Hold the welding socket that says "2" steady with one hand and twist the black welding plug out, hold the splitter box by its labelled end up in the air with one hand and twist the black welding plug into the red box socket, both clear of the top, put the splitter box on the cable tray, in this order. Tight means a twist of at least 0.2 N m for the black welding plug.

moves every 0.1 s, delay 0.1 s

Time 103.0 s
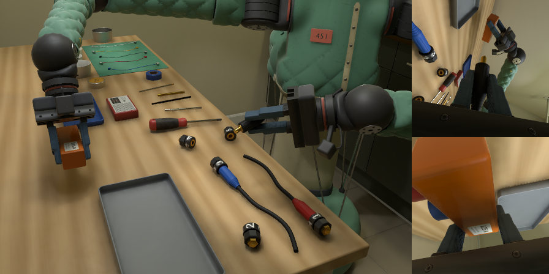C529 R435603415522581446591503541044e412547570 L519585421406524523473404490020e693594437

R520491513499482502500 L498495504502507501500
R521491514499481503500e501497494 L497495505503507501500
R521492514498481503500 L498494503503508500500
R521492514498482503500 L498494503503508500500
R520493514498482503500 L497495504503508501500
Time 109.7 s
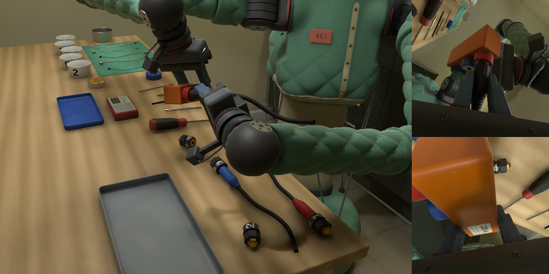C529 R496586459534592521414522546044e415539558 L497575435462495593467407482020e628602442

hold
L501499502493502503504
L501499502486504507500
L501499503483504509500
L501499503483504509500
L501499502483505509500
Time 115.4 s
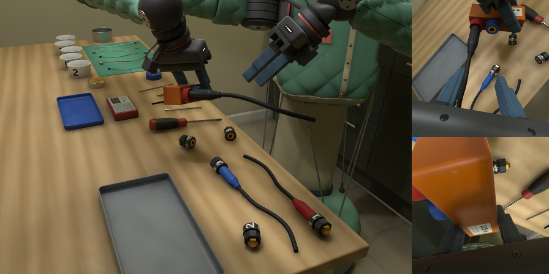C529 R496586459534591521414522546044e415539558 L521566430433574503552544574048e675573431

L503498500
hold
hold
R501498500
hold
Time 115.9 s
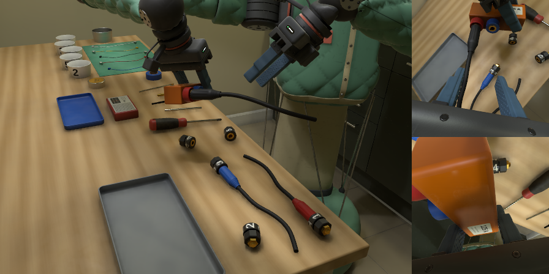C529 R496586459534592521414522546044e415539558 L522566430433574503552543574048e675573431

R501498497500501500500
R497502482502506499500e505495483
R493507466505511499500
R490510457507514499500
R490511456506515499500
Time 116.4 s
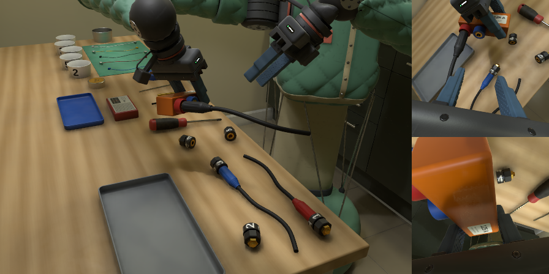C529 R494589449538590523420519557044e417537552 L522566430433574503552544574048e675573431

R490510456506515499500e514498461
R490509456506515500500e516496460
R491508456506515500500e517499459
R491509457506514500500e517503461
R490510456506515499500e519505458
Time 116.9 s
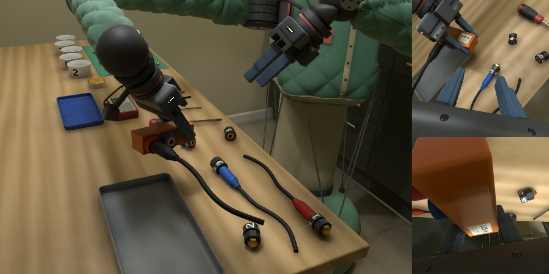C529 R488595424546586524439511579044e423536534 L522566430433574503552544574048e675573431

R491510456506515499500e521506457
R490510456506515500500e522508458
R491509460506513500500e523509459
R495505475504509500500
hold
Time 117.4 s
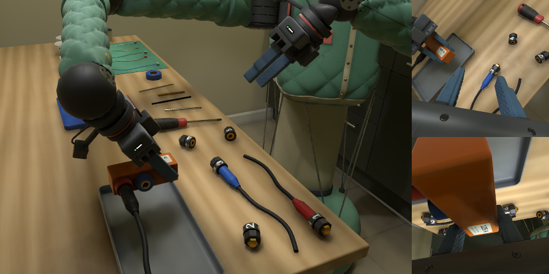C529 R482602402554581523461500592044e433538516 L522567429433574503552543574048e675573431

hold
L501498502
hold
hold
R500499500
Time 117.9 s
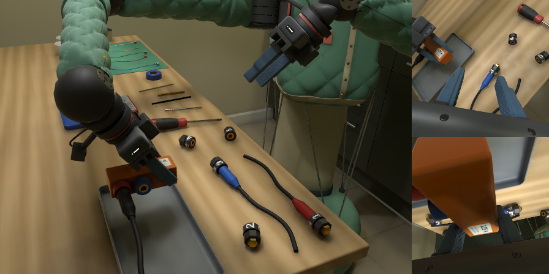C529 R482602401554581522462500593044e434538514 L522567430433574503552544574048e675573431

R500498500 L501498501
hold
hold
R501498501
hold
hold
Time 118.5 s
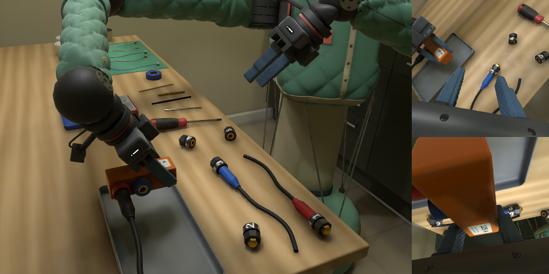C529 R482602401554581522462500593044e434538514 L522566429433574503552544574048e675573431

hold
hold
R502510501499500501500
R502523502
R502528502499500501500
R502524502498500502500e504513490
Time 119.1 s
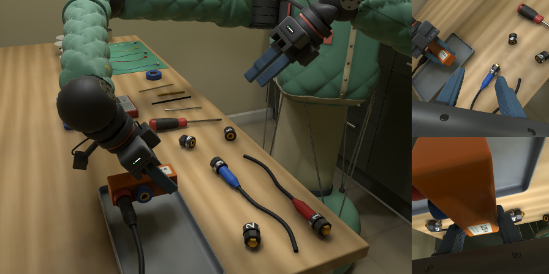C529 R482608401553582522462500593044e433541513 L522566430433574503552544574048e675573431

R502518502e505508490
R501511501
R501504501
hold
hold
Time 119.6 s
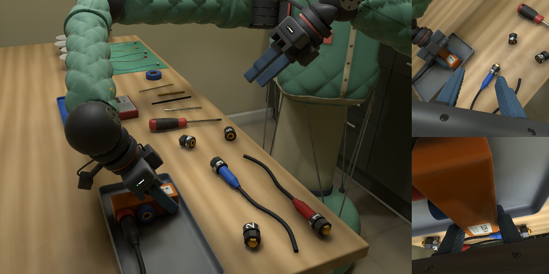C529 R483618401552583521462501593044e433543513 L522566429433574503552544574048e675573431

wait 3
R501496501
hold
R501497501
hold
hold
R501498501500500500512
hold
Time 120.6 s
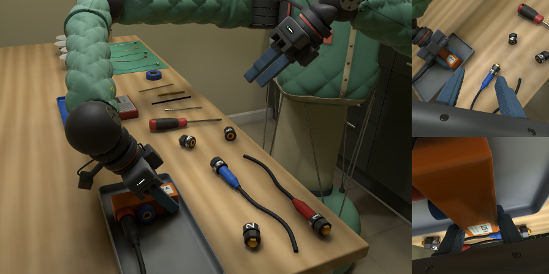C529 R483618401552583521462501593044e433543513 L522567429433574503552543574048e675573431

hold
hold
R499492500
R497482499
R494471498
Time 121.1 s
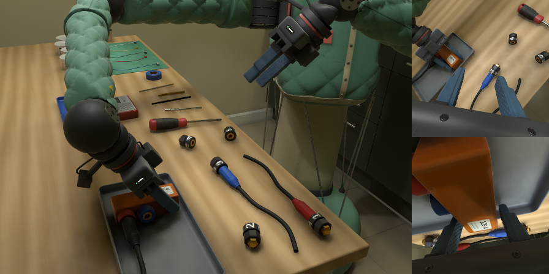C529 R482617401552583521462501592056e433543513 L522567429433574503552544574048e675573431

R492465498e507490491
R490460497
R490458496
R489456495
R489456495
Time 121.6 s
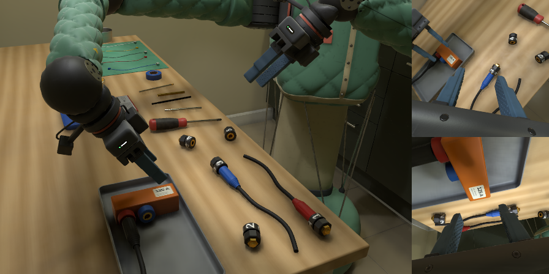C529 R477596399552583521462501593056e434537514 L522567429433574503552544574048e675573431

R492466497e510491488
R497483500
hold
hold
hold
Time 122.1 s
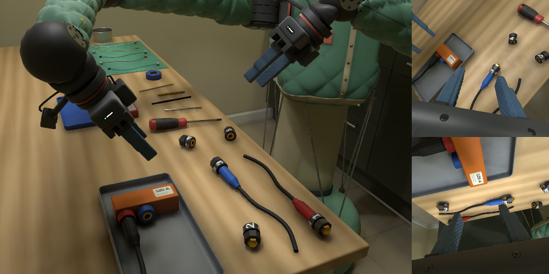C529 R474585398552583521462501592056e435532514 L522567429433574503552544574048e675573431

hold
R501498501
hold
hold
hold
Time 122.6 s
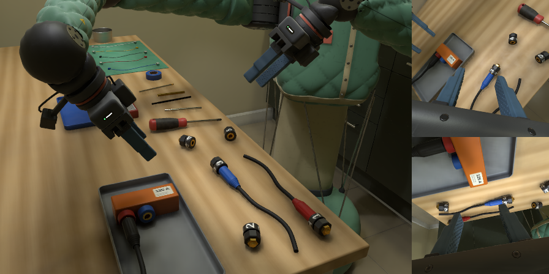C529 R473586398552583521462501592056e435532514 L522567429433574503552544574048e675573431

hold
hold
hold
